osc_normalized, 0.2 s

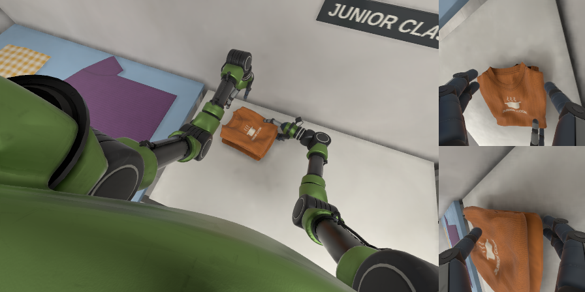R 623 -53 60, 28 61 -74, -10 -74 -66, 102, tips 0 -60 146, 12 59 147, -12 60 147. L 647 159 162, -22 12 -97, 83 -49 -25, 109, tips 0 64 146, 12 -63 146, -12 -62 147. Base. Camera 91 22 883, 38 16 -91, 38 -93 0

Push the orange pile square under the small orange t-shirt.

[0.006, 0.034, 0.000, 0.000, 0.000, 0.000, -0.61, 0.000, 0.000, 0.000, 0.000, 0.000, 0.000, 0.000, 0.000, 0.000, 0.000, 0.000, 0.000, 0.000, 0.000, 0.000, -0.73, 0.000, 0.000, 0.000, 0.000, 0.000, 0.000, 0.000, 0.000, 0.000, 0.000, 0.000, 0.000]
